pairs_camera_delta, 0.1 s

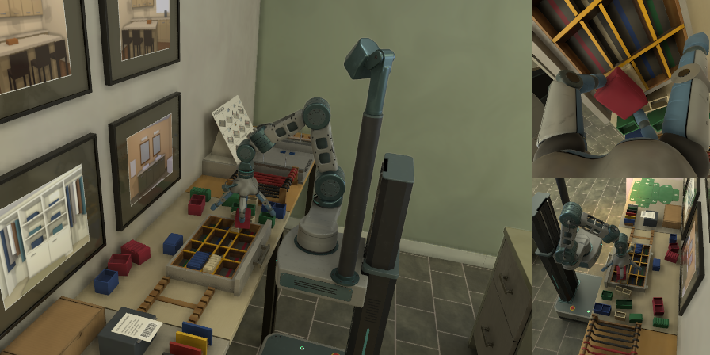R -89 137 1741, -7 91 42, 4 -41 91, 73, tips 0 -46 157, 119 0 143, 0 47 158, -116 0 145. Base. Camera 1749, 7 -91 -41

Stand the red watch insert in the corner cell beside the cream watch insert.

position x=+23 y=+3 z=+1 rotation rx=-1.1 ry=+7.7 rz=+3.5 grip=-15 thumb thumb_x=+0 thumb_y=+3 thumb_z=+0 index index_x=+1 index_y=+0 index_z=+0 middle middle_x=+0 middle_y=-3 middle_z=+0 ring ring_x=+0 ring_y=+0 ring_z=+0 | base forward=+0 left=+0 turn_left=+0.0
